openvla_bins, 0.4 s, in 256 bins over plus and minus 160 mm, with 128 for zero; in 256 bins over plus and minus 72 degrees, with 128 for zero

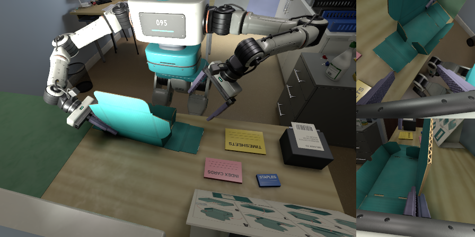R -261 52 726, 80 54 26, -32 75 -59, 2. L 89 -58 685, -42 49 77, -51 -82 24, 125. Base. Camera 1335, -6 -67 -74

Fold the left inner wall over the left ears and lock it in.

123 125 127 123 138 119 0 132 152 147 128 130 130 248 128 128 128
